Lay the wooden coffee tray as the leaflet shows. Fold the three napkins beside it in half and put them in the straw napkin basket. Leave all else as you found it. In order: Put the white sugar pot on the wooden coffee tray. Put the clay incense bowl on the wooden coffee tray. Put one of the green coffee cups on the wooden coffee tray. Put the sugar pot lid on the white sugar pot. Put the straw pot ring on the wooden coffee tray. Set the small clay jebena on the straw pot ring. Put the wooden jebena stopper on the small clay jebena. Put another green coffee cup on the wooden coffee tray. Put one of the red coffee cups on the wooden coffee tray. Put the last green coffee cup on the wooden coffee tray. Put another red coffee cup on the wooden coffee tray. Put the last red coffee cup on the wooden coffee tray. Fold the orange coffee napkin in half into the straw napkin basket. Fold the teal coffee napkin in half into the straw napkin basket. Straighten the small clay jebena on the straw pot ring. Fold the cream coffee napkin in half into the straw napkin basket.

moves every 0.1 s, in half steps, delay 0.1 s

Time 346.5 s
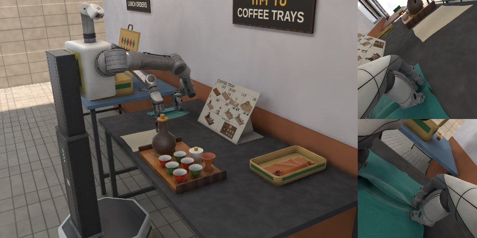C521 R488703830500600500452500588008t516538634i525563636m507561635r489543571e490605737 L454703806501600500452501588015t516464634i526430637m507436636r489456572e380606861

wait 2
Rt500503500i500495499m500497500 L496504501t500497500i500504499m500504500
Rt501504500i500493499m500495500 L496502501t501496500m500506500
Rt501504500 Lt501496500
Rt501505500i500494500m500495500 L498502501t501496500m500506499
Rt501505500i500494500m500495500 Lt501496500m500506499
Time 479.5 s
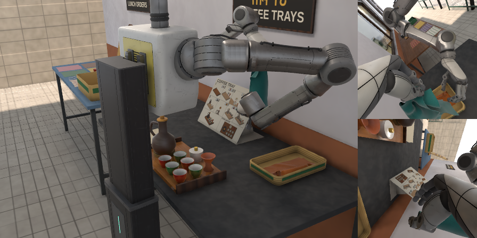C521 R579638614564553555435500576035t514525634i525577635m506577635r489577632e619562521 L582586624507600504454499589000t518455635i525446636m507447636r489449631e517585687

Lt502481492
Lt502481492
R501498502 Lt502481493
R504498505 Lt502481493
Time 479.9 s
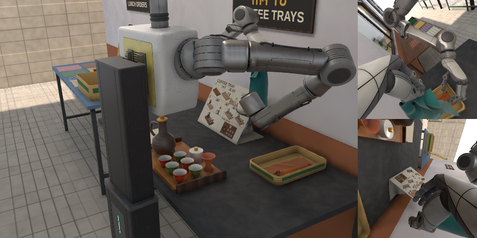C521 R579638614565553555435500576035t514525634i525577635m506577635r489577632e619563521 L582586624507600504454499589000t518455635i525446636m507447636r489449631e517585687

R508498510 Lt502481493
R513498513 Lt502481493
R516496516 Lt502481493
R519496519 Lt502481493
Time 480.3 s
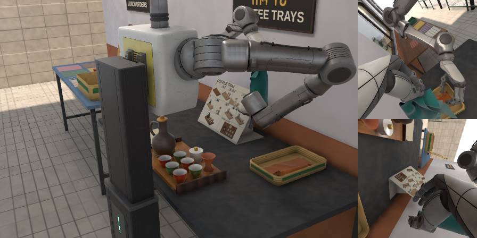C521 R582638616565553555435500576035t514525634i525577635m506577635r489577632e620562521 L582586624507600504454499589000t518455635i525446636m507447636r489449631e517585687

R520496521e500486513 Lt502481492
R520498521 Lt502481492
R519498519 Lt502481492
R516498516 Lt502481493
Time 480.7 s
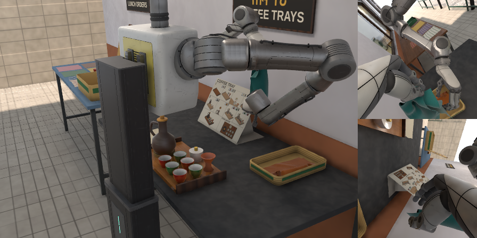C521 R587638621565553555435500576035t514525634i525577635m506577635r489577632e620559523 L582586624507600504454499589000t518455635i525446636m507447636r489449631e517585687

R512496511 Lt502481493
R507496508 Lt502481493
R504498505 Lt502481493
Lt502481493
